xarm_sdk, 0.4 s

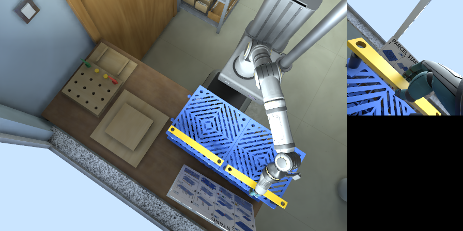R 591 293 306, 2 2 -100, 100 -2 2, 23, tips 12 21 104, 18 56 105, 3 57 105. Base. Camera 707 -32 1264, -18 -13 -98, -56 83 -1
arm.set_servo_cartesian([590.6, 292.7, 305.7, 179.0, -1.2, 89.0])
arm.set_gripper_position(242)
arm.move_thumb(12.2, 21.2, 104.3)
arm.move_index(18.3, 56.2, 105.1)
arm.move_middle(2.9, 57.3, 104.9)
base.move(0.0, 0.0, 0.0)

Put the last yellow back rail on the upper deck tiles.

arm.set_servo_cartesian([590.7, 293.6, 288.0, 178.6, -2.1, 88.2])
arm.set_gripper_position(79)
arm.move_thumb(14.3, 40.3, 99.3)
arm.move_index(17.7, 44.4, 101.0)
arm.move_middle(3.8, 51.2, 102.7)
base.move(0.0, 0.1, 0.0)
